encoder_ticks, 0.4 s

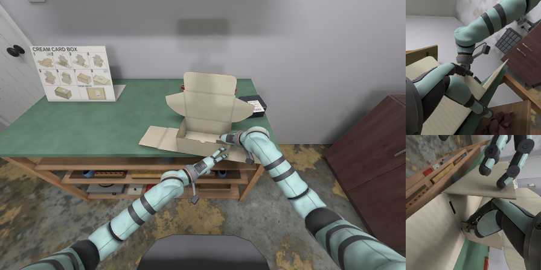R joints 30 21 -23 98 53 -71 -33, 545 -103 850, 55 -15 -82, 25 97 0, 0, tips 9 30 104, 17 41 104, 2 41 105. L joints 15 19 -42 105 41 -17 -12, 423 -56 861, 44 -58 -69, -41 55 -73, 81, tips 13 10 103, 18 -89 104, -3 -106 99. Torso joints 267. Base. Head 1 44. Camera 124 1 1390, 65 1 -76, 1 -100 0
2386,2291,1782,3163,2649,1239,1678,0,9,30,104,17,41,104,2,41,105,2224,2264,1574,3237,2509,1852,1916,81,13,10,103,18,-89,104,-3,-106,99,267,0,0,2048,2056,2546

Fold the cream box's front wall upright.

2382,2290,1780,3164,2645,1242,1677,0,16,48,98,16,33,101,5,33,100,2223,2257,1579,3233,2509,1842,1921,80,13,10,103,18,-90,104,-2,-87,106,266,0,0,2048,2056,2546
